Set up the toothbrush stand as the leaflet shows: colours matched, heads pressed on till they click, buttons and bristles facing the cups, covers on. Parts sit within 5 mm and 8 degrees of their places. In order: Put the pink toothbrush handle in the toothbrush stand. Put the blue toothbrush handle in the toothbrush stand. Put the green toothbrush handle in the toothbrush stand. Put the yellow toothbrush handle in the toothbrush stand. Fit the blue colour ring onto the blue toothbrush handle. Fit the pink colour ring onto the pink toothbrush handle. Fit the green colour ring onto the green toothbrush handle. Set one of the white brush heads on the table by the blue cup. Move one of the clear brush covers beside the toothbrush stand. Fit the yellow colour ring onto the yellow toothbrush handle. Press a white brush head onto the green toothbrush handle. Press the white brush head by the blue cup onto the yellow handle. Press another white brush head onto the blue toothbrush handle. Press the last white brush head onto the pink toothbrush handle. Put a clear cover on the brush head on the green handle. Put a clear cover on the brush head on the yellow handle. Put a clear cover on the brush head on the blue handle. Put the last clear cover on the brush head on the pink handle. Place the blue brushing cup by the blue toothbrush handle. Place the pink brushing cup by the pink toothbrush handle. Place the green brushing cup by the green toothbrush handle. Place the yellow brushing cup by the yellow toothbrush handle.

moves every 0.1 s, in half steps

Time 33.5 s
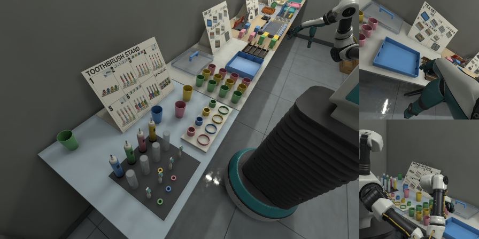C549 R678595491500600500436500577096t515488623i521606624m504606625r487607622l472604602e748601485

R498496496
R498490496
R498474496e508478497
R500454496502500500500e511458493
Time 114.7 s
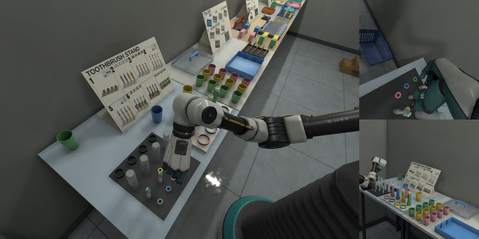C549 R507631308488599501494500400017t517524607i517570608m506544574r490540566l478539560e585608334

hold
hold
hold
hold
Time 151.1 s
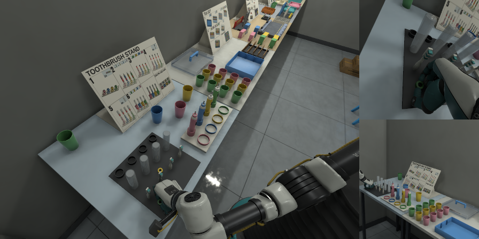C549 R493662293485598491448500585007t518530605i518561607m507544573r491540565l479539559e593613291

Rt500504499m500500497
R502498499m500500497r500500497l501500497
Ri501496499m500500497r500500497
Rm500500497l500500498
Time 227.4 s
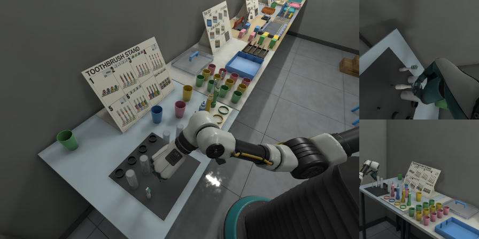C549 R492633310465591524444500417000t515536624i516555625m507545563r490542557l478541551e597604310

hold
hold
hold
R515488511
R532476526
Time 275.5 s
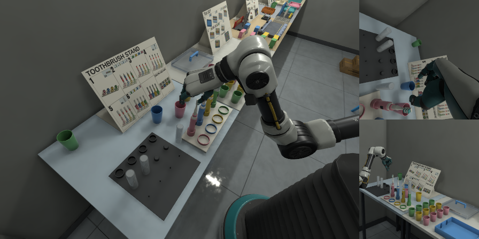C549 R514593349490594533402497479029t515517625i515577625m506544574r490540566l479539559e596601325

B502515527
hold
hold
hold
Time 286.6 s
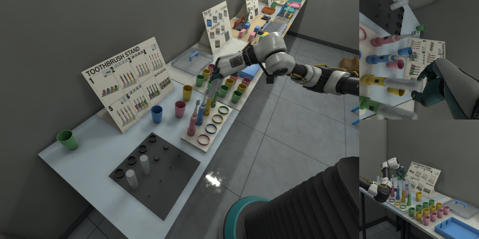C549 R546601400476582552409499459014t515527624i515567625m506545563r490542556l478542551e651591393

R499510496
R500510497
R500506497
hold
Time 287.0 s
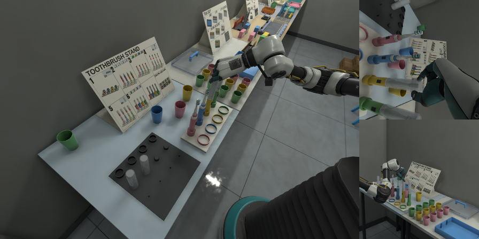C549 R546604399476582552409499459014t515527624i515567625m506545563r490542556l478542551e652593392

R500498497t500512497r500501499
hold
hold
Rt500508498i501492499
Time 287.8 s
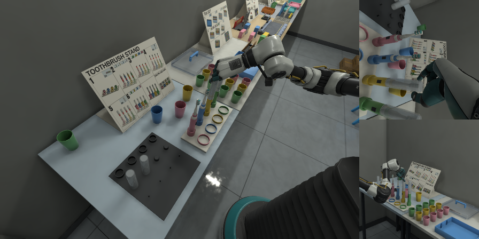C549 R546604399476582552409499459018t514525624i515570625m506545563r490543556l478542550e652593392

Rt501493500i500506500m500499505r500499502l500500503
Rt501496500i500503500m500500506r500498506l500499503
Rt501498500m500500506r500499504l500499504
R499492498t501497500i501503500m500500506r500499506
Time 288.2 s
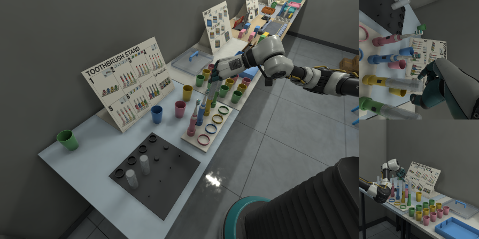C549 R546604399476582552409499459025t514520624i515574625m506544569r490541560l478541554e652593392

R499476498m500499504l501498504
R496458495i500502500m500499503r500500504
R489448488500500500500r500500502l501499503
R475452479497502500500m500500501
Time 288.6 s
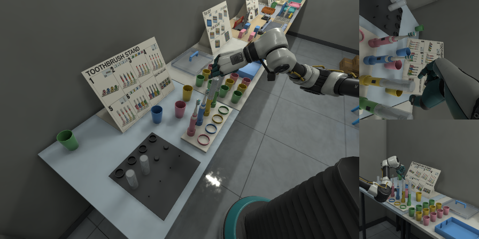C549 R545598399476582552409499459028t515517625i515577625m506543574r490540565l479539558e648593392

R456470468496502501500r500500501
R440486455496502501500l500500501
R428502443496502501500
R417510435494504502500
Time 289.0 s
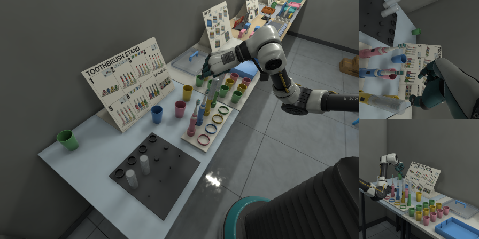C549 R533595391476584549408497460028t515517625i515577625m506543574r490540566l478539560e627606375

R407518427491506502500
R403520422491506502500
R405522419491506504500
R411524417491506504500
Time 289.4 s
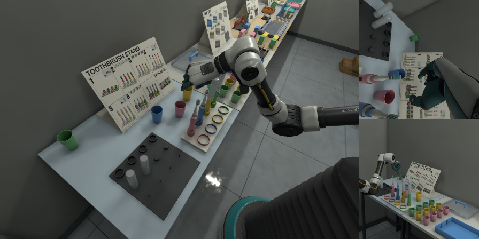C549 R515600376477587544407493464028t515517625i515577625m506543574r490540566l478539560e607608350

R414526414491506504500
R418526409491506504500
R423526405489508506500
R428526402489508506500
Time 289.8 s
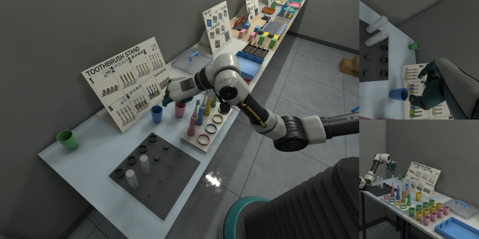C549 R501605362477589539406490468028t515517625i515577625m506543574r490540566l478539560e597605332

R432526398489506506500
R439526394492506506500
R444526390492506506500
R445528389492506506500
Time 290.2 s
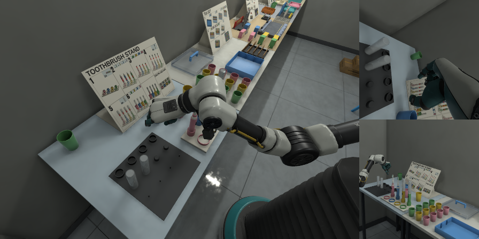C549 R487611339476591534405485473028t515517625i515577625m506543574r490540566l478539560e593601318

R449532394491504504500
R451540400491504504500
R460546415494504505500
R474550442495502504500
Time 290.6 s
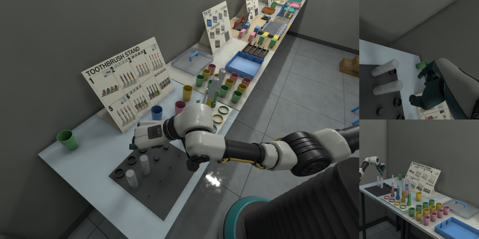C549 R479618323475592530405482476028t515517625i515577625m506543574r490540566l478539560e590595308

R490542470
R498522491
hold
R502498499
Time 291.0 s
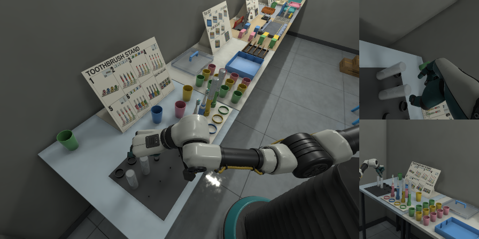C549 R477624320474592529405481477028t515517625i515577625m506543574r490540566l478539560e590595307

hold
hold
R503514500500502500500
R504536502
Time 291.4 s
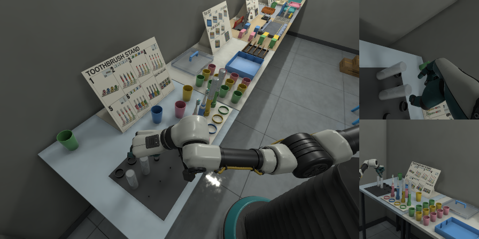C549 R477625320474592529405481477028t515517625i515577625m506543574r490540566l478539560e590595307

R506554501
R504552499
R503534498500500503500
hold
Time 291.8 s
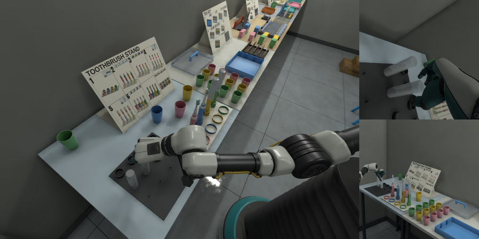C549 R477635320474592529405480478028t515517625i515577625m506543574r490540566l478539560e591597307

hold
Rt500504500i500496500
Rt500505500i500495500
Rt500505500i500495500
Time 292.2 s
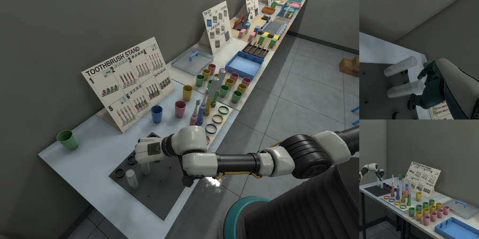C549 R477635320474592529405480478024t515520625i515574625m506543574r490540566l478539560e592597307

Rt500505500i500495500
Rt500504500i500495500
R502496499t500504500i500495500
Rt500505500i500495500
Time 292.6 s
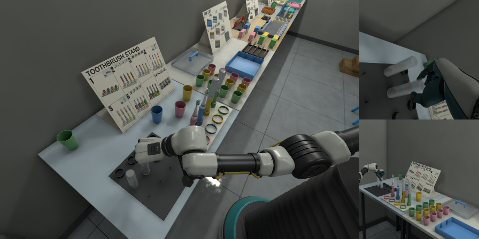C549 R477635320474592529405480478016t515525625i515568626m506543574r490540566l478539560e592597307

Rt499500500i500497500
Rt500504499i500495499r500500499
Rt501509498i501491498m500500497r500500497l501500498
Rt502513497i502489497
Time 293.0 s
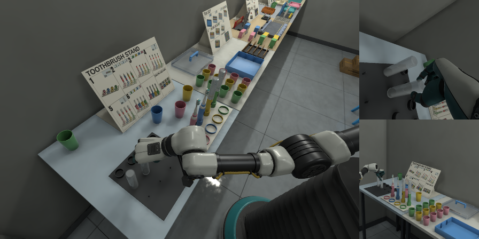C549 R477635320474592529405480478015t515525625i515567626m506543573r490540565l479539559e592597307

Rt501512497m500500497r500500497l501500497
Rt501513497i501488497m500500497r500500497
Rm500500497l501500497
Rm500500497r500500497
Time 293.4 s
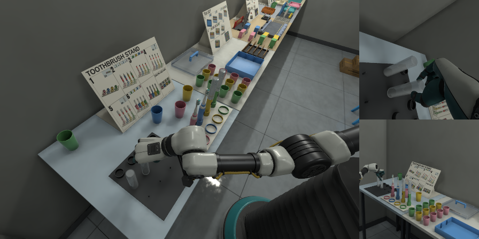C549 R477635320474592529405480478014t515526624i515566625m507544569r490540561l479539555e592597307

hold
Rm500500497r500501497l500500498
hold
R504496499m500500497r500501498l500501498
hold
Rm500501498r500501498l500501499
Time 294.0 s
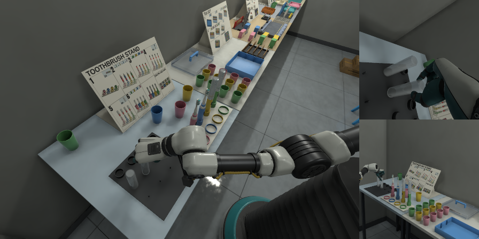C549 R477635320474592529405480478014t515526624i515566625m507544564r490541558l479540552e592597307

hold
hold
R503480498r499501499l500501499
R504460499
R508438507
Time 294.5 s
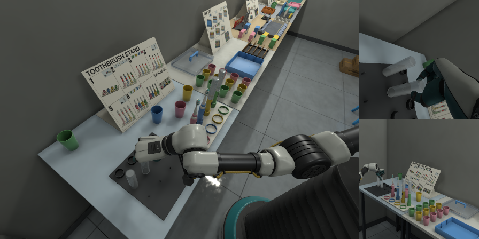C549 R478632320474592529405480478014t515526624i515566625m507545563r490542556l478541551e592597307

R513428520502498499500
R523420545502496499500
R533418565499494498500
R542422581499492498500
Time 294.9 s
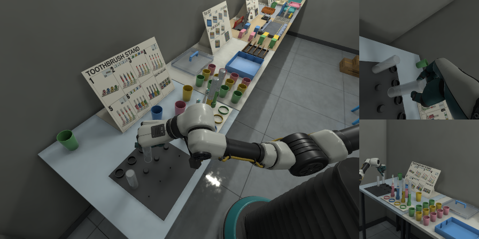C549 R480620326474592530405480476014t515526624i515566625m507545563r490542556l478542551e592598310

R546426586499492498500
R547428587502490499500
R550428588502490499500
R556430586499490498500
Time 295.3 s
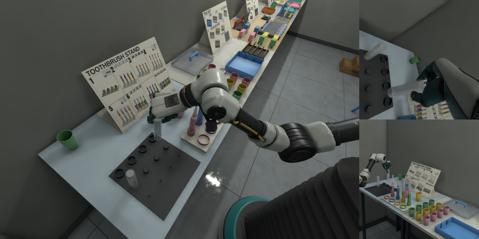C549 R489606344472592528407481470014t515526624i515566625m507545563r490542556l478542551e593601322

R561432582499492498500
R564432577499492498500
R566432573500490497500
R573430568500490497500
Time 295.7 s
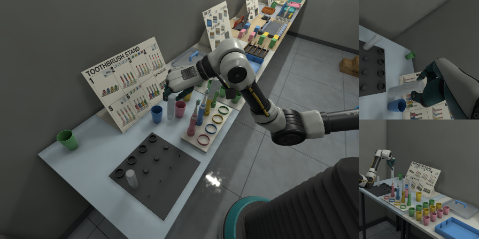C549 R499595357471592526408481465014t515526624i515566625m507545563r490542556l478542551e595601337

R579430566499490498500
R582432561499492498500
R586432559499492498500
R589434553499492498500
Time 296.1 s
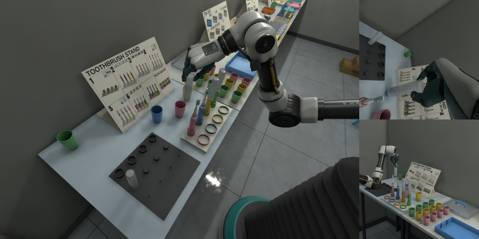C549 R516581371470592524411482459014t515526624i515566625m507545563r490542556l478542551e601598355

R591438552499492498500
R586450549499492498500
R576464543499494498500
R553490528
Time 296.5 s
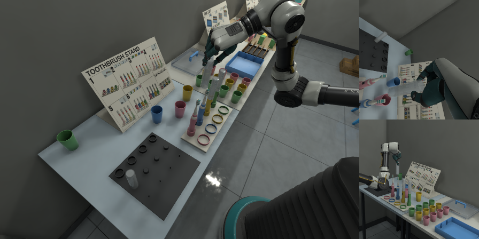C549 R531572381470593523413483454014t515526624i515566625m507545563r490542556l478542551e615593376

R531510515
R511516502
hold
R500498497
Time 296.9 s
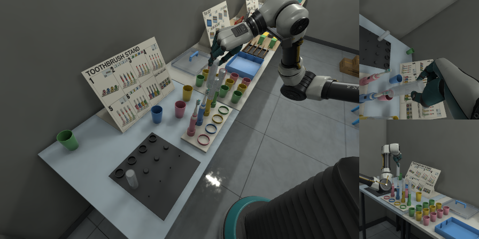C549 R535575383470593522413483454014t515526624i515566625m507545563r490542556l478542551e622592382

hold
R502496499500498500500
hold
hold
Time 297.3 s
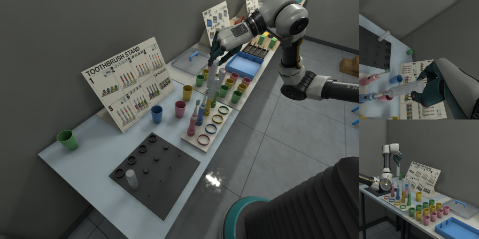C549 R535575383470593522413483454014t515526624i515566625m507545563r490542556l478542551e623592383

hold
R500510497
R499528498
R500546500499500498500
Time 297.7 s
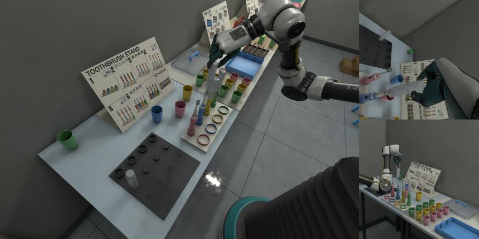C549 R535578383470593522413483454014t515526624i515566625m507545563r490542556l478542551e624593383

R500556500
R500568500499500498500
R497574500
R499568498
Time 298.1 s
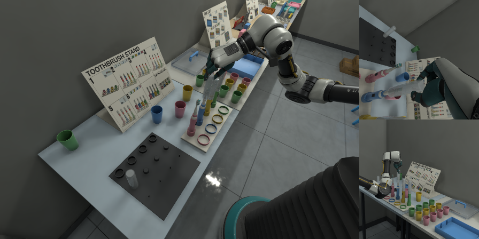C549 R534592384471593521413483454014t515526624i515566625m507545563r490542556l478542551e630597384

R500550497
R500526497
R502508499
hold
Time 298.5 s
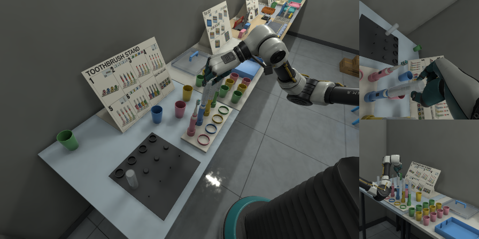C549 R534597384471593521413483454014t515526624i515566625m507545563r490542556l478542551e634600383

hold
hold
R502498496
R500500497
R500504497499500498500
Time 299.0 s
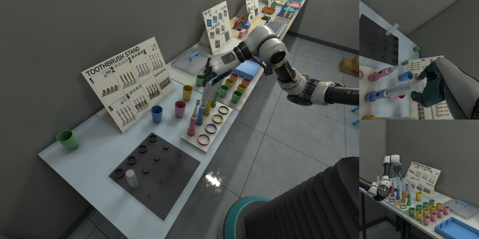C549 R534597383471593521413483454014t515526624i515566625m507545563r490542556l478542551e634600383

R500508497
R502508496
R502510496
R502508496
